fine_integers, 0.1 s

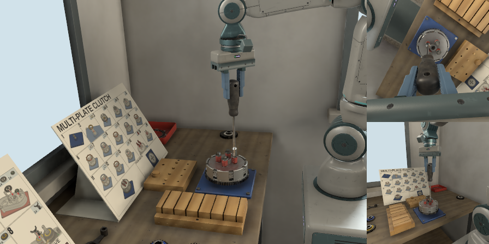R 375 68 1106, 0 0 -100, 80 60 0, 31. Base. Camera 230 1056 1402, 27 -90 -35, -96 -26 -6
37540,6762,110596,-14101,-28069,80,3143,0,0,0

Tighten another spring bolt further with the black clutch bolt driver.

37570,6796,110593,-20256,-23993,78,2117,-10,4,3
